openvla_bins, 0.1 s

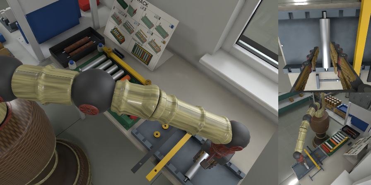R 257 277 823, -6 55 83, -70 -62 35, 34. Camera 1694, 6 -55 -84

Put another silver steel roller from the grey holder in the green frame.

128 128 128 128 128 128 67
